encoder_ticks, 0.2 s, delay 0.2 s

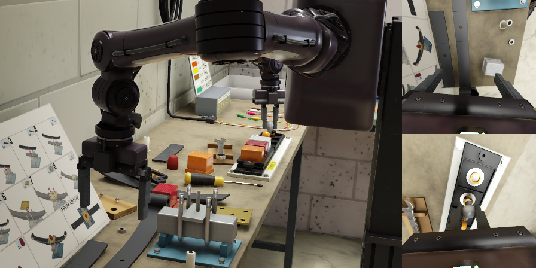R joints 77 68 -133 22 -66 49 -59, 282 -750 78, -7 9 -99, -92 -38 3, 25. L joints 124 74 -134 117 -76 3 -148, 395 351 165, 1 0 -100, -99 14 -1, 110. Torso joints 823. Base. Camera -37 1423 609, 24 -94 -25, -96 -26 5
2924,2826,539,2296,1299,2601,1378,25,3459,2886,523,3375,1187,2082,362,110,823,0,0,2048

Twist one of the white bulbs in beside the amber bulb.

2895,2821,549,2296,1329,2609,1402,15,3459,2886,523,3375,1187,2082,362,110,823,0,0,2048
